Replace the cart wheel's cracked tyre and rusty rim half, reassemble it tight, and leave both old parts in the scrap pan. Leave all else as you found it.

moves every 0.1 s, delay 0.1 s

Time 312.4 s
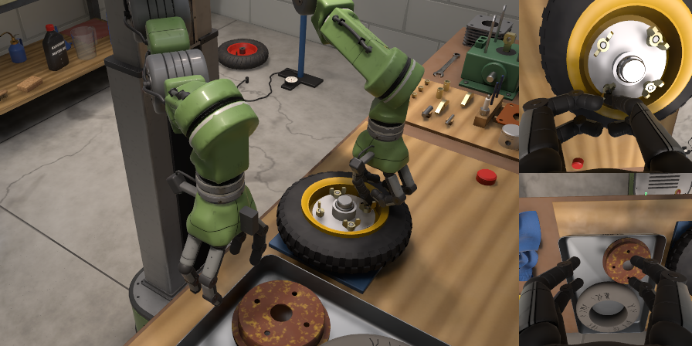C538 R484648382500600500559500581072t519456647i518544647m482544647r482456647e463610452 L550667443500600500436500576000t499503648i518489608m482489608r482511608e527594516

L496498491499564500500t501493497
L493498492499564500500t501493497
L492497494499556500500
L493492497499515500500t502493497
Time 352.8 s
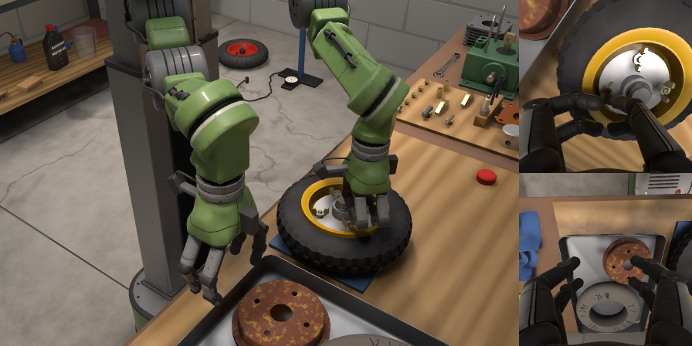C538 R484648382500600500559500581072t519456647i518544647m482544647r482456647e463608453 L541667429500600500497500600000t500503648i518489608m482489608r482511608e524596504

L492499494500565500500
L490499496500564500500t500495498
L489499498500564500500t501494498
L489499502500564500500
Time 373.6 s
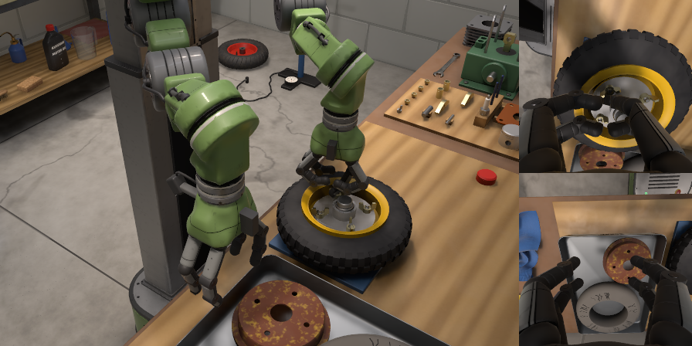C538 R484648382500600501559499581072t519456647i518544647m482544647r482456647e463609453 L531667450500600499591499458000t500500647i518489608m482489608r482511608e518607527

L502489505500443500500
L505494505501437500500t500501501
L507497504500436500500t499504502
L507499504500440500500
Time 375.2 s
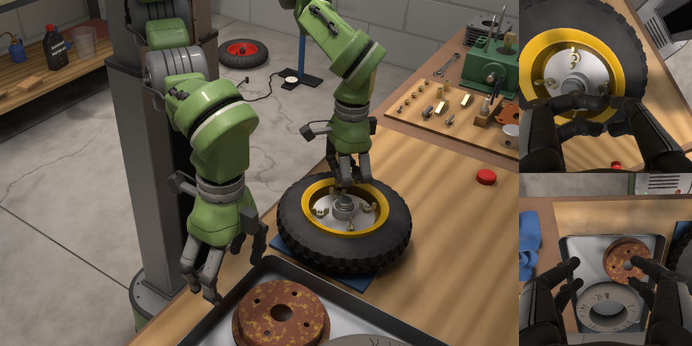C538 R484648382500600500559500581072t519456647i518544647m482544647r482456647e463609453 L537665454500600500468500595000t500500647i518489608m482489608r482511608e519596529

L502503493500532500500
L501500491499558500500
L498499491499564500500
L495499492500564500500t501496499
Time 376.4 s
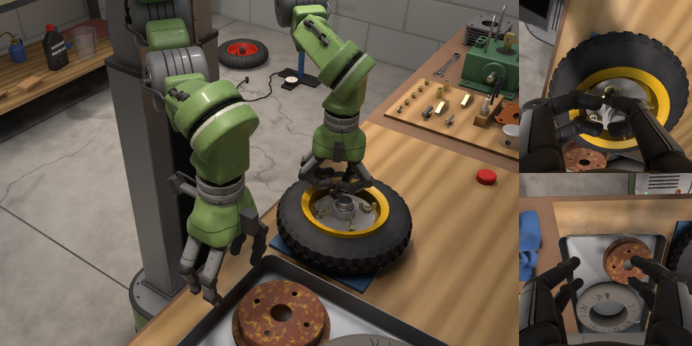C538 R484648382500600501559499581072t519456647i518544647m482544647r482456647e463609453 L532667449500600499596499471000t500501647i518489608m482489608r482511608e518604526

L498488505500470500500t501494498
L502488505500443500500
L505493505500437501500t500501501
L507498505500436501500t500504502
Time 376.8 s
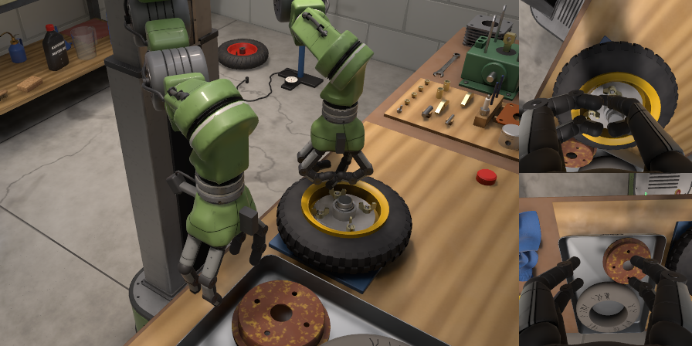C538 R484648382500600500559500581072t519456647i518544647m482544647r482456647e463609453 L532663451501600499599500511000t501495645i518489608m482489608r482511608e517602528

L507499504500436500500t499505502
L507499504500436500500
L507499505500437500500
L507500505500437500500
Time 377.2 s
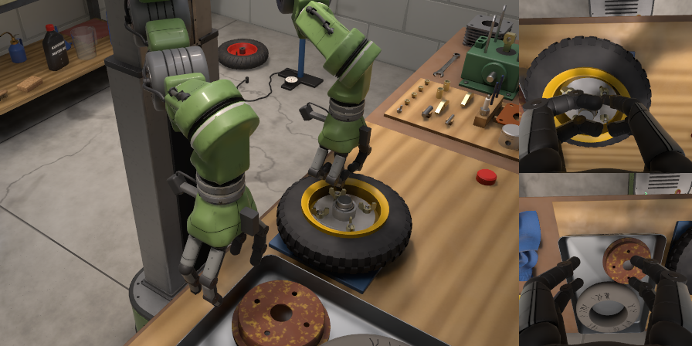C538 R484648382500600501559500581072t519456647i518544647m482544647r482456647e463609453 L535663452500600500553500585000t500500647i518489608m482489608r482511608e518598528

L506502505500437500500
L503507504500436500500
L502512502500444500500
L502509497499486500500
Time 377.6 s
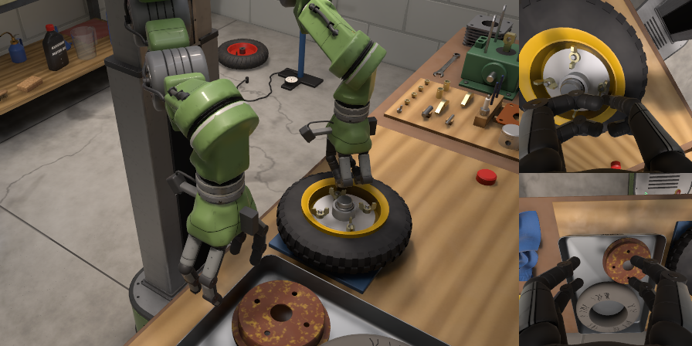C538 R484648382500600500559500581072t519456647i518544647m482544647r482456647e463609453 L537665454500600500468500595000t500500647i518489608m482489608r482511608e519595529

L502503493499532500500
L500499491500558500500
L498499491500564500500
L495500492500564500500t501496498
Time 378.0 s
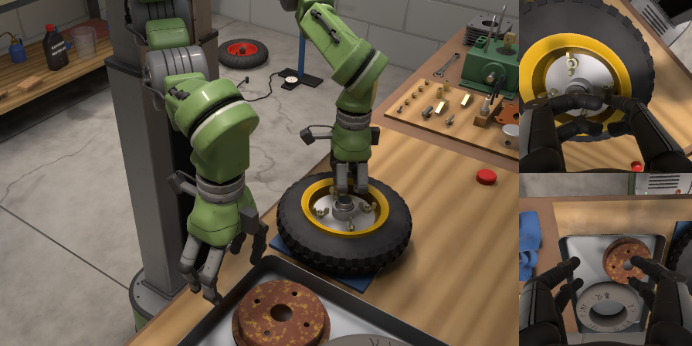C538 R484648382500600500559500581072t519456647i518544647m482544647r482456647e463609453 L537667451500600500508500600000t499503648i518489608m482489608r482511608e520596526

L493500493499565500500t501495498
L491499496499565500500
L489499499500564500500t501494498
L488499502500564500500
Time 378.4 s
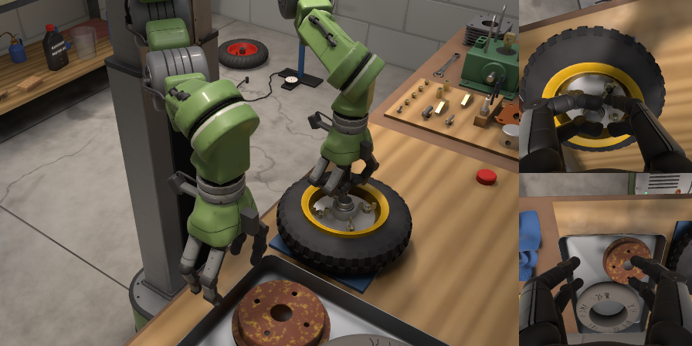C538 R485648382500600501559500581072t519456647i518544647m482544647r482456647e463609453 L535667448500600500583500555000t500503648i518489608m482489608r482511608e519599524

L489499505500565501500t502493498
L491500508500565501500t502493497
L493499509500556500500
L495493507500515500500
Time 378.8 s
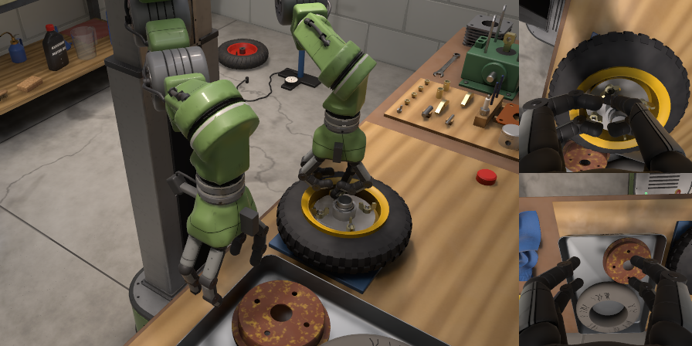C538 R484648382500600501559499581072t519456647i518544647m482544647r482456647e463609453 L532667449500600500596500470000t500501647i518489608m482489608r482511608e518603526

L498487505500469500500t501495498
L502489505500443500500
L505494505500437500500t499501501
L507498505500437500500t499504502
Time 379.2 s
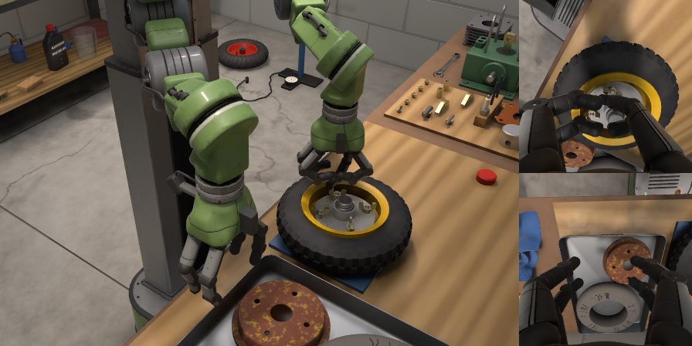C538 R484648382500600500559500581072t519456647i518544647m482544647r482456647e463609453 L532664451500600499599500511000t501495645i518489608m482489608r482511608e517601527

L507499504500437500500
L507499505500436500500
L507499505500436500500
L506500505500436500500t500501500
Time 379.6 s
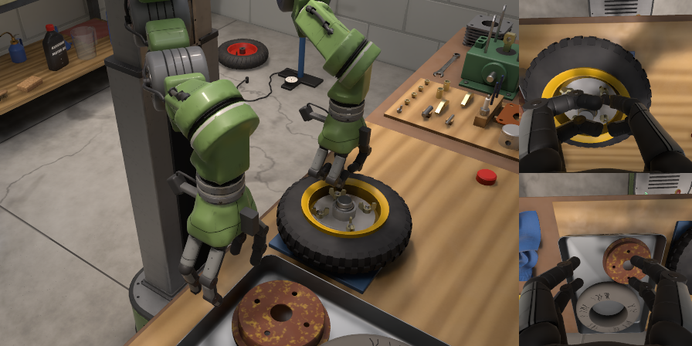C538 R484648382500600501559500581072t519456647i518544647m482544647r482456647e463609453 L535663452500600500553500585000t500499647i518489608m482489608r482511608e518597528

L506502505500436500500
L504507503499436500500
L502511501499445500500
L502509498500487500500
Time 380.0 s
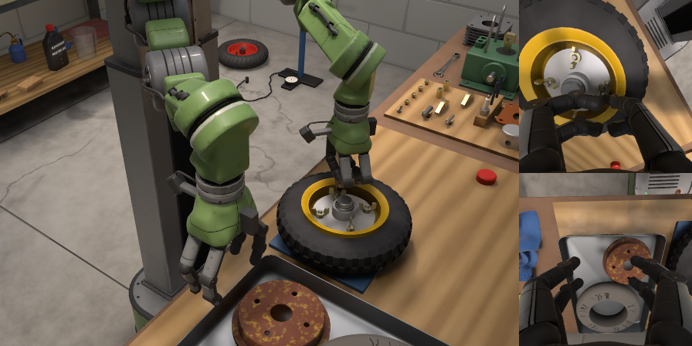C538 R484648382500600500559500581072t519456647i518544647m482544647r482456647e463609453 L537665453500600500468500595000t501500647i518489608m482489608r482511608e519594529

L502503494500532500500
L501500491500558500500t500499500
L498500491500563500500
L495499492499564500500t500496499
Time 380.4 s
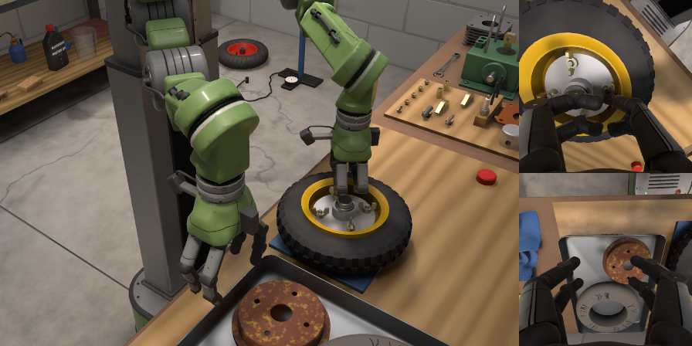C538 R484648382500600500559500581072t519456647i518544647m482544647r482456647e463609453 L537667451500600500509500600000t500503648i518489608m482489608r482511608e520595526

L492499493499565500500t500495498
L491499496500565500500t501494498
L489499498500565500500t501493498
L489499502500564501500t501493497
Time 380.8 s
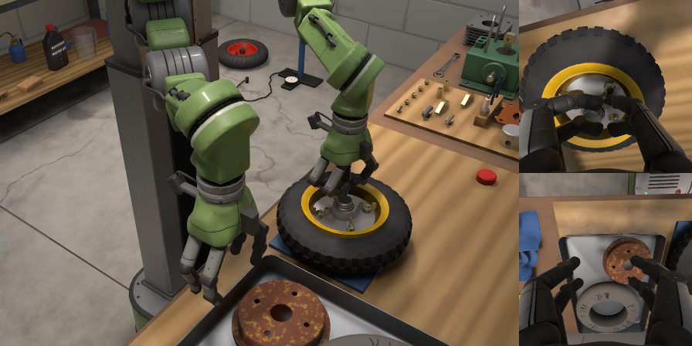C538 R485648382500600500559500581072t519456647i518544647m482544647r482456647e463609453 L535667448500600500583500555000t500503648i518489608m482489608r482511608e519598524

L489500505500564501500t501493497
L491500508500564500500
L493498509500557500500t501494498
L496493508500515500500
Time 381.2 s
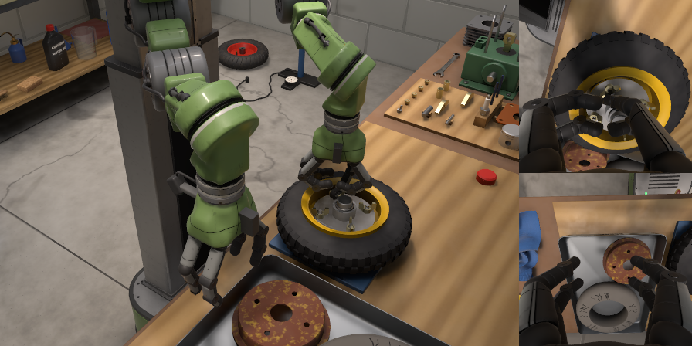C538 R484648382500600501559499581072t519456647i518544647m482544647r482456647e463609453 L532667449500600500596500471000t500500647i518489608m482489608r482511608e518602525

L498488505500469500500
L502489504500443500500
L505493504500437500500t501500500
L507497505500436500500t500504501
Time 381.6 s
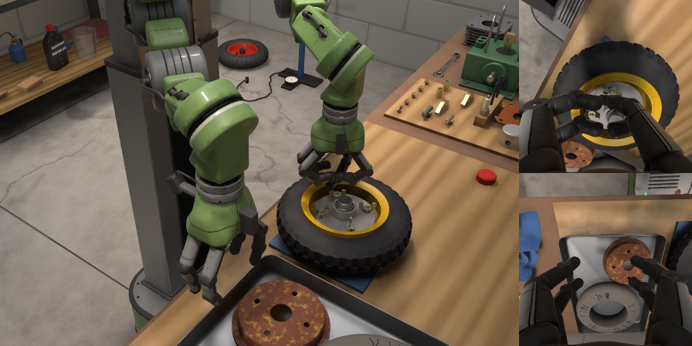C538 R484648382500600500559500581072t519456647i518544647m482544647r482456647e463609453 L532664451500600500599500511000t501495645i518489608m482489608r482511608e517600527

L506499505500440500500
L504500504500461500500
hold
L500499501
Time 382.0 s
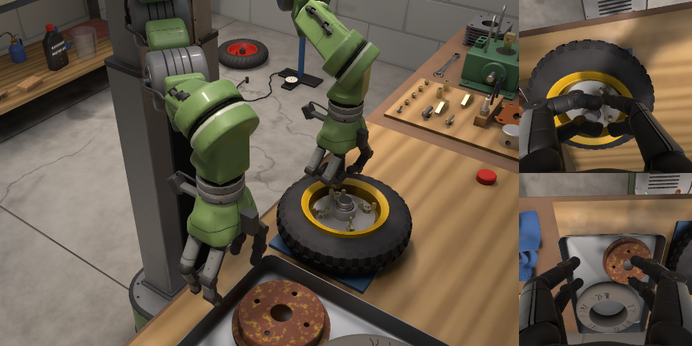C538 R484648382500600501559500581072t519456647i518544647m482544647r482456647e463609453 L534663452500600500570500571000t501499646i518489608m482489608r482511608e518597528

hold
L500499502500496500500
L502499503500475500500
L505500504500452500500
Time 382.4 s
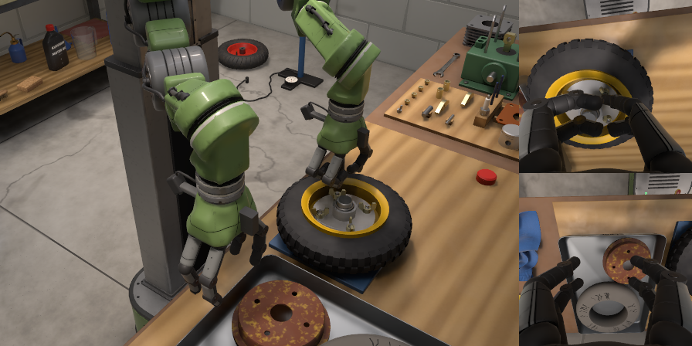C538 R484648382500600500559500581072t519456647i518544647m482544647r482456647e463609453 L534663452500600500566500575000t501499646i518489608m482489608r482511608e518596528

L507500505500440500500
L507502505499437500500
L504507504499436500500
L501512502500445500500
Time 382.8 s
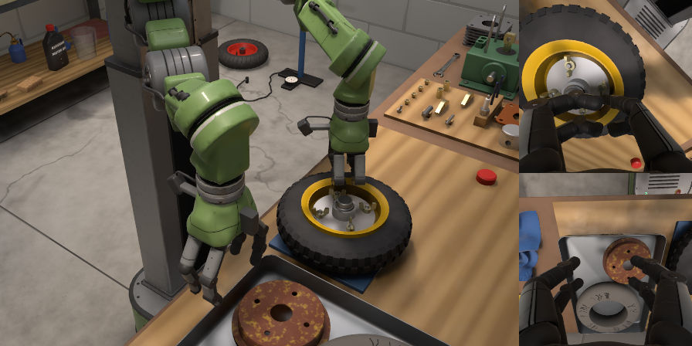C538 R484648382500600501559500581072t519456647i518544647m482544647r482456647e463609453 L537664453500600500489500599000t501499646i518489608m482489608r482511608e519593528

L502508497500486500500
L502503493500532500500
L501499491499558500500
L498500491500564500500t500498500
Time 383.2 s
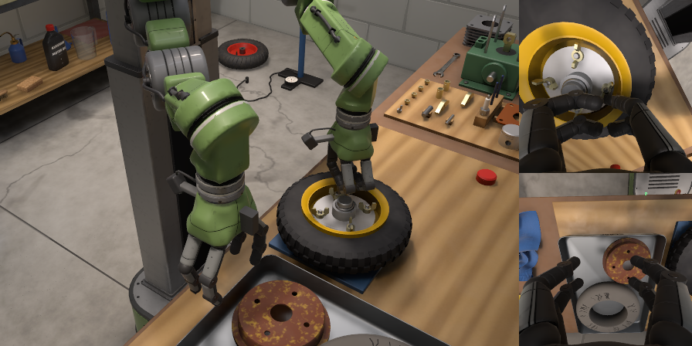C538 R484648382500600500559500581072t519456647i518544647m482544647r482456647e463609453 L537667452500600500486500599000t500502647i518489608m482489608r482511608e520593527

L495500492500565500500t500497499
L493499493499565500500t500496499
L491499496499565500500t501494498
L489499499500565500500
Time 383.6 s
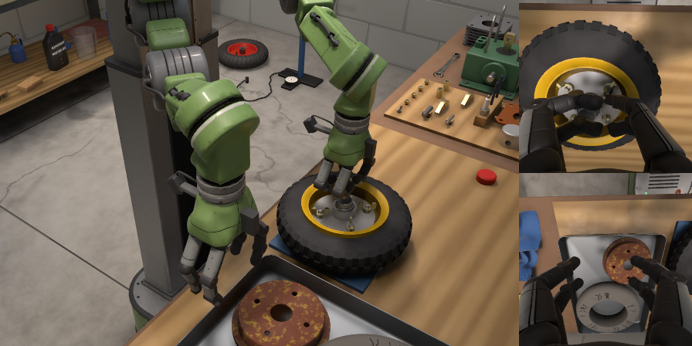C538 R485648382500600500559500581072t519456647i518544647m482544647r482456647e463609453 L536667448500600500569500573000t500504648i518489608m482489608r482511608e520597524

L488499502500565500500t501493498
L489499505500565500500
L491499507500564500500t501493497
L493499509500556500500
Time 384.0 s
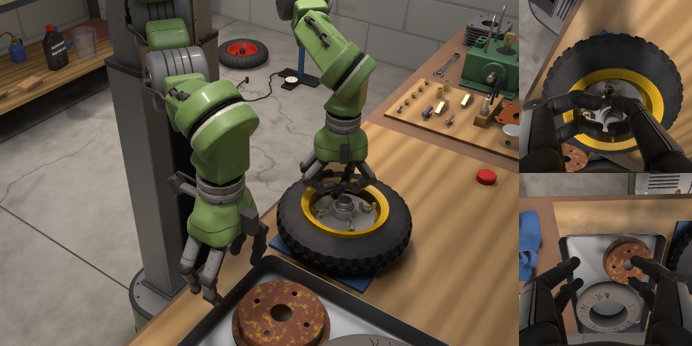C538 R484648382500600501559500581072t519456647i518544647m482544647r482456647e463609453 L532667449501600500600499492000t500501648i518489608m482489608r482511608e518600525

L495493508500515501500t501493497
L498488505500470501500
L502489504500443500500
L505494505500437500500t500501500
